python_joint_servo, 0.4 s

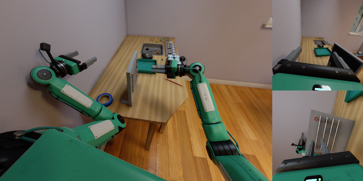R joints 46 4 -29 85 -91 68 19, 640 112 254, -1 99 -17, 38 -15 -91, 24. L joints 39 -5 54 139 38 -104 141, 503 446 337, 99 -8 -7, -8 -100 -5, 110. Torso joints 609. Camera 131 29 601, 65 24 -72, 35 -94 0
right.servo_j([0.801, 0.066, -0.500, 1.489, -1.585, 1.195, 0.331])
right.gripper.move(0.024)
left.servo_j([0.683, -0.086, 0.942, 2.432, 0.667, -1.823, 2.453])
left.gripper.move(0.110)
torso.move(0.609)

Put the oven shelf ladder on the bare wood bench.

right.servo_j([0.842, -0.037, -0.476, 1.274, -1.475, 1.274, 0.411])
left.servo_j([0.684, -0.085, 0.941, 2.432, 0.668, -1.824, 2.454])
